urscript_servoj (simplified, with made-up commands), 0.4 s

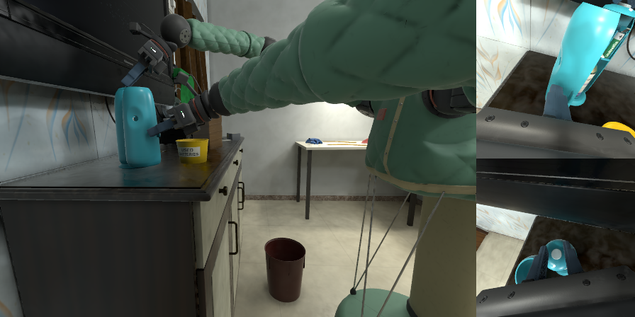R joints 119 9 -113 76 92 -46 -135, 966 187 1191, 61 32 -72, 47 -88 0, 28. L joints 90 56 -91 118 23 -66 -99, 868 254 1055, 92 3 -38, 4 -100 1, 0. Torso joints 602. Base. Camera 598 786 1077, 9 -98 -17, -100 -9 -2
right: servoj([2.0768, 0.1596, -1.9659, 1.3329, 1.6140, -0.8051, -2.3618])
right: rq_move(191)
left: servoj([1.5674, 0.9744, -1.5922, 2.0628, 0.4020, -1.1488, -1.7239])
left: rq_move(255)
set_torso([0.602])
set_base([0.000, 0.000, 0.0000])

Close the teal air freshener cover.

right: servoj([2.0621, 0.1515, -1.9642, 1.3263, 1.6328, -0.8156, -2.3852])
right: rq_move(190)
left: servoj([1.5580, 0.8463, -1.5787, 2.0240, 0.3822, -1.2338, -1.6931])
set_base([0.000, 0.000, -0.0004])
